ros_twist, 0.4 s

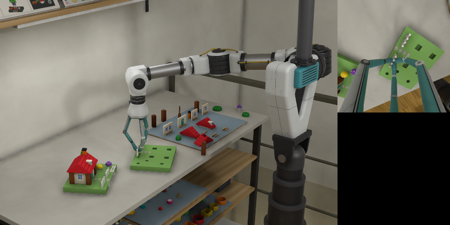R 560 240 54, 0 0 -100, -83 -55 0, 2, tips 0 -9 199, 6 4 199, -4 4 199. Base. Camera -842 1636 1001, 62 -69 -37, -75 -66 0

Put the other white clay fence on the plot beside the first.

twist: {linear: {x: -0.007, y: -0.002, z: -0.010}, angular: {x: 0.06, y: -0.09, z: -0.05}}
gripper: {position: 0.000}
thumb: {thumb_x: 0.000, thumb_y: 0.000, thumb_z: 0.000}
index: {index_x: 0.000, index_y: 0.000, index_z: 0.000}
middle: {middle_x: 0.000, middle_y: 0.000, middle_z: 0.000}
cmd_vel: {linear: {x: 0.000, y: 0.000}, angular: {z: 0.000}}
